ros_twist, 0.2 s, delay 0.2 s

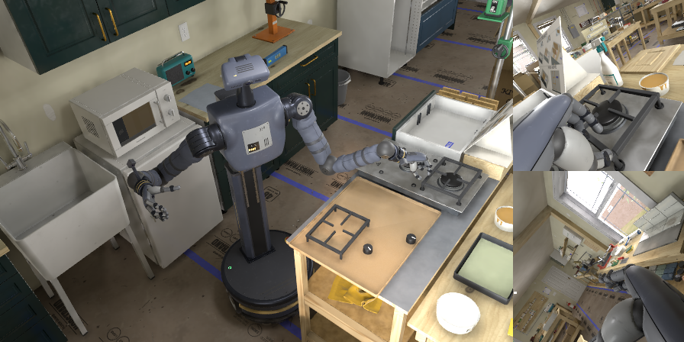R 328 -441 1259, 67 74 7, 74 -67 -1, 96, tips 15 -12 123, 21 106 124, 4 106 125, -13 107 122, -28 104 102. L 489 583 987, 29 25 -92, -17 -94 -31, 14, tips 14 -26 125, 15 -67 125, 6 -43 74, -10 -40 66, -21 -39 59. Base. Camera 1506 -578 2269, -72 29 -63, 45 89 -11

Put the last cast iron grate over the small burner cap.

right_twist: {linear: {x: 0.000, y: 0.000, z: 0.000}, angular: {x: 0.00, y: 0.00, z: 0.00}}
right_gripper: {position: 0.096}
right_thumb: {thumb_x: 0.000, thumb_y: 0.000, thumb_z: 0.000}
right_index: {index_x: 0.000, index_y: 0.000, index_z: 0.000}
right_middle: {middle_x: 0.000, middle_y: 0.000, middle_z: 0.000}
right_ring: {ring_x: 0.000, ring_y: 0.000, ring_z: 0.000}
right_little: {little_x: 0.000, little_y: 0.000, little_z: 0.000}
left_twist: {linear: {x: 0.018, y: -0.121, z: 0.004}, angular: {x: 0.01, y: 0.00, z: -0.69}}
left_gripper: {position: 0.014}
left_thumb: {thumb_x: 0.000, thumb_y: 0.000, thumb_z: 0.000}
left_index: {index_x: 0.000, index_y: 0.000, index_z: 0.000}
left_middle: {middle_x: 0.000, middle_y: 0.000, middle_z: 0.000}
left_ring: {ring_x: 0.000, ring_y: 0.000, ring_z: 0.000}
left_little: {little_x: 0.000, little_y: 0.000, little_z: 0.000}
cmd_vel: {linear: {x: 0.000, y: 0.000}, angular: {z: 0.00}}
